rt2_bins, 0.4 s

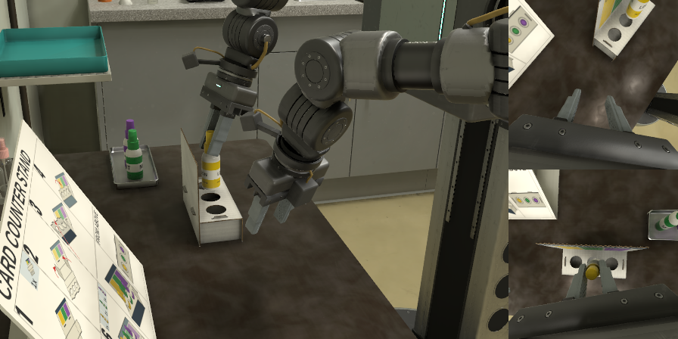R 516 -33 894, 37 4 -93, 11 -99 0, 22. L 504 190 859, 12 -39 -91, -96 -28 0, 45. Camera 860 949 1315, -37 -84 -41, -92 39 2

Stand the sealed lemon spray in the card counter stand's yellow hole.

0 136 167 123 128 128 128 218 128 128 128 128 128 128 150
